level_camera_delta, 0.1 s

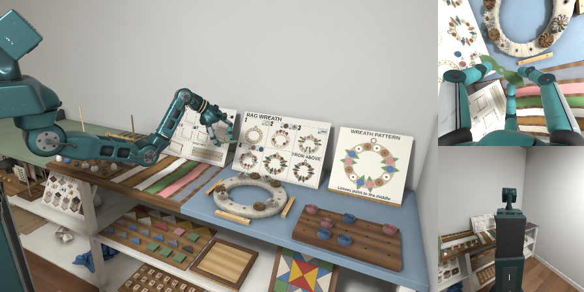R 4 456 1185, 33 94 7, -92 34 -19, 45, tips 0 -47 153, 20 11 156, -19 11 155. Base. Camera 1535, 0 38 93, 100 0 0

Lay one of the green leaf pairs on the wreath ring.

R500500498500500500485t500500500i496497499m504497498 B533498438
